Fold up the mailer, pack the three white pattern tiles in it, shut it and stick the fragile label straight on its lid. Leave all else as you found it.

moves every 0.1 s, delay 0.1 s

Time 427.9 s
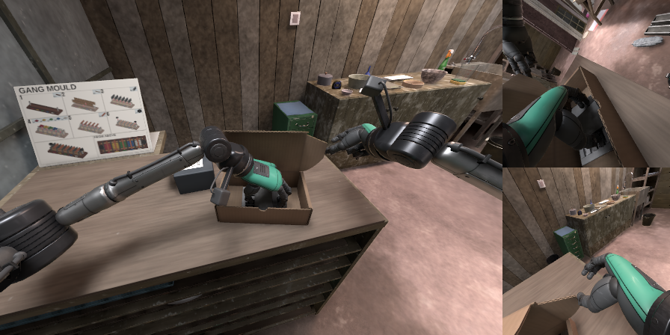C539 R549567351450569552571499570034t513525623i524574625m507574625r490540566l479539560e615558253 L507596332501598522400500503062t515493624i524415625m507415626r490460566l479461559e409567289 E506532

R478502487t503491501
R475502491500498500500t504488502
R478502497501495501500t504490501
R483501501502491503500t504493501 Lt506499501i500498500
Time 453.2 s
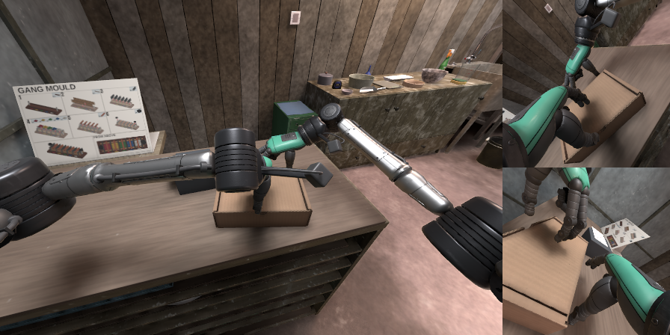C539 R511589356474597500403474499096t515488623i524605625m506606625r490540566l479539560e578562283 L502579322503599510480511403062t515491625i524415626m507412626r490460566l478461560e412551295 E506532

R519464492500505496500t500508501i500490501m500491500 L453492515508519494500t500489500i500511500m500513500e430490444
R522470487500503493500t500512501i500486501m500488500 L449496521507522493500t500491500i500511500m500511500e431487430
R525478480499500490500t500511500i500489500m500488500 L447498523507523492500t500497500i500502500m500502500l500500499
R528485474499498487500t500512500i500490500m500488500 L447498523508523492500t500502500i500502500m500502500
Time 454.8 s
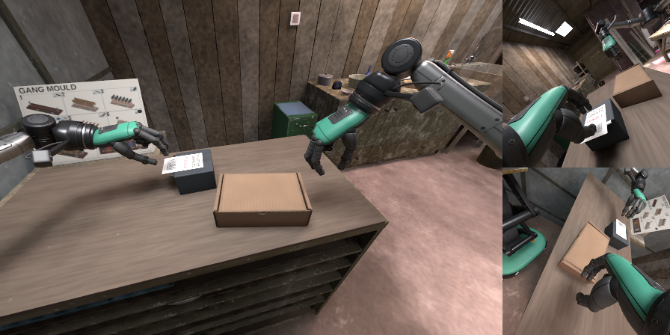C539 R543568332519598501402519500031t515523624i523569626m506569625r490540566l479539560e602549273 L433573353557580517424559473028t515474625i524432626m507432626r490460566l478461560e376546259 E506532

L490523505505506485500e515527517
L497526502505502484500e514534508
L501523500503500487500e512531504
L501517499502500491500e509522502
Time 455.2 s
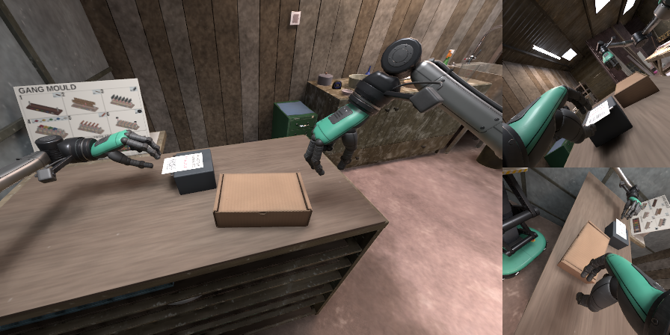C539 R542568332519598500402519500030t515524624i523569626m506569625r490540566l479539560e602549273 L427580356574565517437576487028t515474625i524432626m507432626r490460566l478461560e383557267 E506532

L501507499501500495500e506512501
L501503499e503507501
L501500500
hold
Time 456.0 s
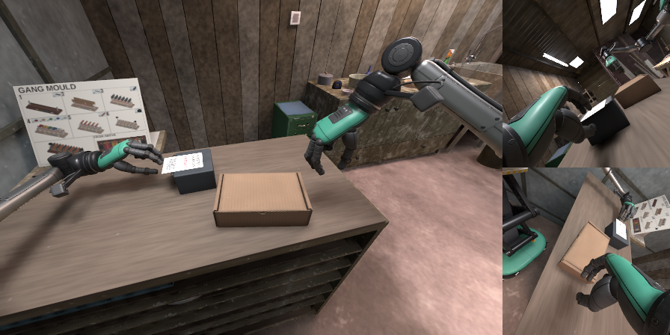C539 R542567332519598500402519500030t515524624i523569626m506569625r490540566l479539560e602549273 L429585356580557518444582487026t515474625i524432626m507432626r490460566l478461560e385564267 E506532

L516500502t500496500i500505500m500505500r500499500l501500500e505511498
L511499502i500505500r500500501e504508500
Lt500499501i500505500m500503501r500500501l500500501e503506500
L501500500t500497500i500506500m500505500
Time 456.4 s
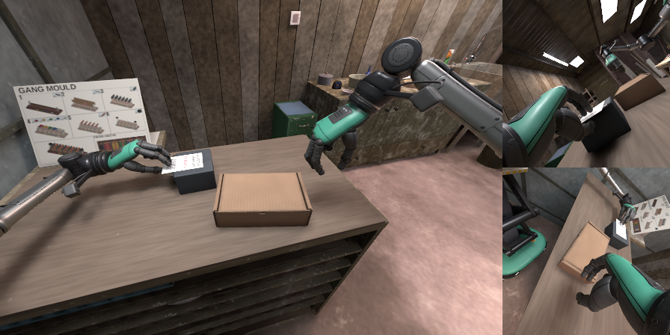C539 R542568332519598500402519500030t515524624i523569626m506569625r490540566l479539560e602549273 L435585357580557519444582487015t515468624i524438626m507438625r490460566l479461560e387568266 E506532

Lt500496500i500505500m500505500
Lt500496500i500506500m500505500
Lt500496500i500501500m500505500
Lt500496500m500506499
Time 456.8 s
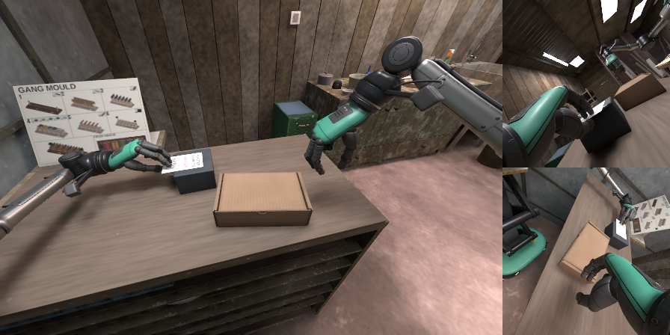C539 R542567332519598500402519500030t515524624i523569626m506569625r490540566l479539560e602549274 L435585357580557519444582487006t515464624i524444626m507443626r490460566l479461560e387569266 E506532

Lt500499500i499503499m500502499
Lt500495498i499505499m499503498r500500499l500500499
Lt501491497i499507498m499505497r500500497l500500497
Lt501489496i499507498m499507497l501500497
Lr500500497
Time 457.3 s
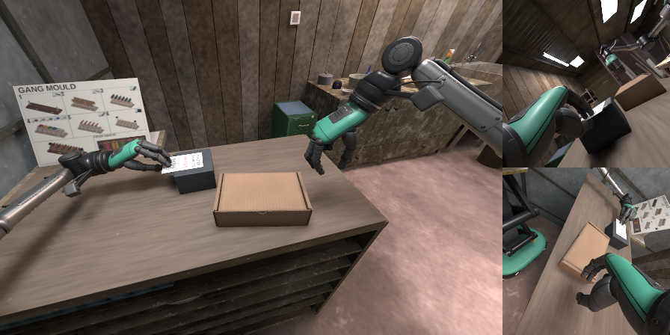C539 R542567332519598500402519500030t515524624i523569626m506569625r490540566l479539560e602549274 L435585357580557519444582487002t515462624i524446626m506444626r490460565l478461559e387569266 E506532

Lt501491497r500500497l501499497
Li498507497
Lr500500497l500500498
L500501500r500500497l500500498
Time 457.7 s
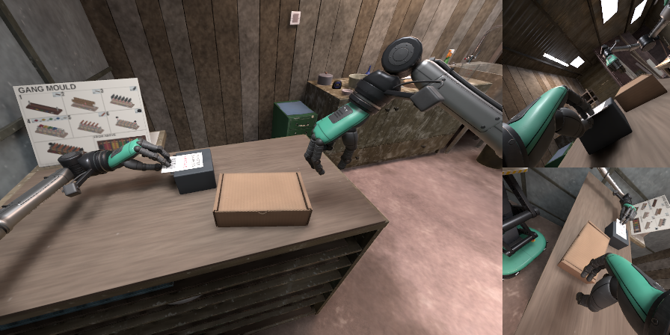C539 R542567332519598500402519500030t515524624i523569626m506569625r490540566l479539560e602549274 L435584357580557519445582487001t515461624i524446626m506445626r490460561l479460555e387569266 E506532

L499499500
L497495500r500499497l500499498e501502498
L496491499e500502498
L495485499t500494498e500501498
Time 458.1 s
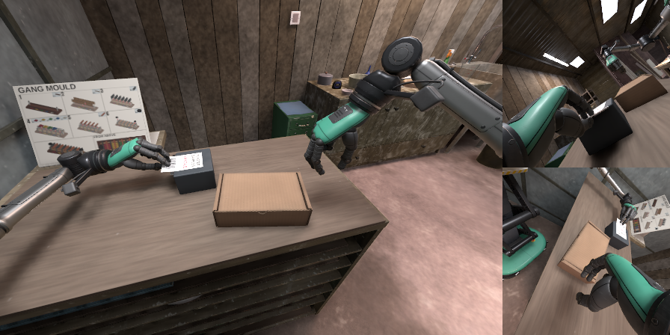C539 R542567332519598500402519500030t515524624i523569626m506569625r490540566l479539560e601549273 L435584357580557519444582487000t516460623i524446625m506446625r490460558l479460553e387569266 E506532

L495479498t500493498i499507498r500499499l500499499e499500498
L497474498500500501500e499499498
L499471499499500503500i499505498r499498499e498497500
L502465500499500505500e499495503
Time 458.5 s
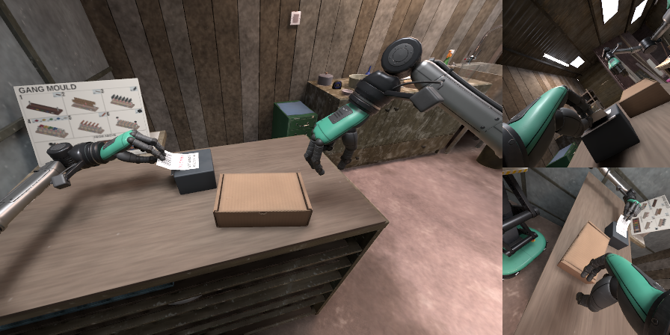C539 R542568332519598500402519500030t515524624i523569626m506569625r490540566l479539560e602549274 L433576356579558519444582487000t515460623i524449625m506447625r490458556l478458551e387570265 E506532

L505461499499500507500t500492497e497491504
L513463496499500507500
L522472492498500506500
L535483486499501504500
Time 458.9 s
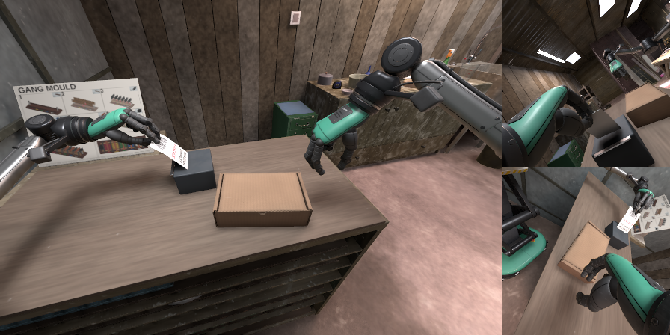C539 R542568332519598500402519500030t515524624i523569626m506569625r490540566l479539560e602549273 L435562356574565518437576485000t515460623i524449625m506447625r490457556l478458551e386566266 E506532

L544492482499501502500
L549497480500501501500e496502492
L550498480500502501500e498501495
L551499479e500502498
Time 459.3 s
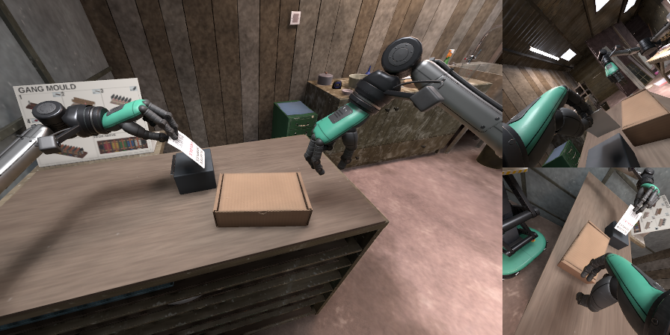C539 R542567332519598500402519500030t515524624i523569626m506569625r490540566l479539560e602549274 L452557349571569516433573485000t515460623i524449625m506447625r490457556l478458551e384565263 E506532

L551499479500501501500e502503501
L551499479500501501500e504503505
L551499480500502500500e507503509
L547501482500503499500
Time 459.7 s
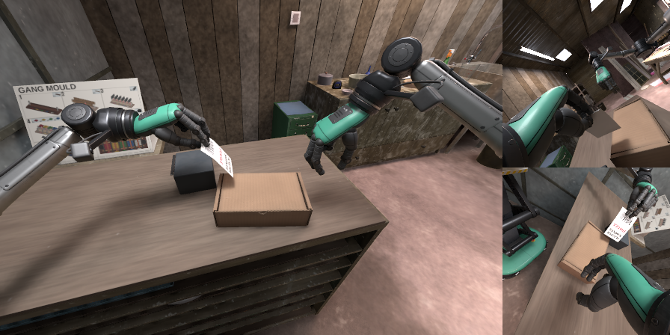C539 R542567332519598500402519500030t515524624i523569626m506569625r490540566l479539560e602549274 L473557340570570514431571486000t515460623i524449625m506447625r490457556l478458551e384566264 E506532

L541503485500503497500
L531506490501505493500
L522510495501508489500
L514513499501509487500
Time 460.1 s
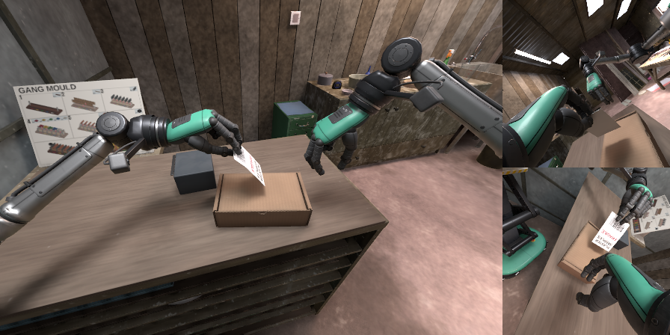C539 R542568332519598500402519500030t515524624i523569626m506569625r490540566l479539560e601549274 L490558334574567511434574490000t515460623i524449625m506447625r490457556l478458551e389571268 E506532

L510512500501509487500
L507510500501507489500
L504506500501505493500
L502503500
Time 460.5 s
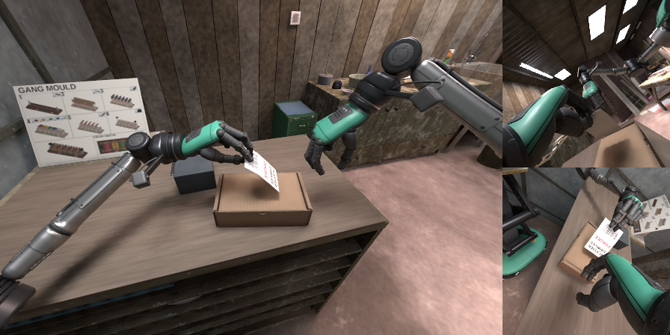C539 R542568332519598500402519500030t515524624i523569626m506569625r490540566l479539560e602549273 L496562333585553502447585498000t515460623i524449625m506447625r490457556l478458551e399582268 E506532

L501501500500501499500t499492497i498506498m500503499
hold
hold
hold
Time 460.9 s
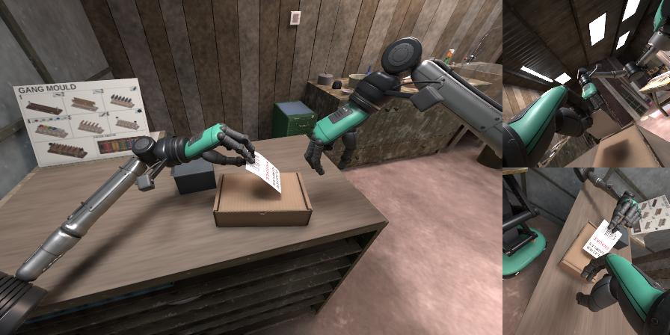C539 R542568332519598500402519500030t515524624i523569626m506569625r490540566l479539560e602549274 L496563333587550500450587500000t515460623i523449625m506447625r490457556l478458551e401584269 E506532

L503501500499499502500
L506502500497498504500
L510503500495496506500
L512505500494496507500
